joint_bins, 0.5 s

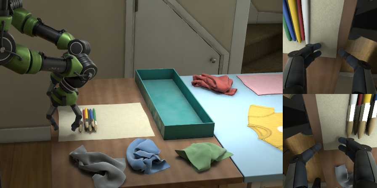R joints -32 -18 91 21 -107 32, 207 -97 41, 0 0 -100, 100 0 0, 44, tips 0 -31 145, 12 30 146, -12 30 147. L joints -28 -20 93 18 -108 28, 206 117 41, 1 0 -100, -100 0 -1, 44, tips 0 31 145, 12 -30 146, -12 -30 147. Torso joints 787. Base. Camera 193 -1543 788, 18 90 -39, 98 -18 4

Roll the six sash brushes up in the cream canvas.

128 129 125 128 129 128 87 128 129 128 128 127 128 128 127 128 128 129 126 128 129 127 85 128 127 128 128 129 128 128 130 127 128 128 128 128
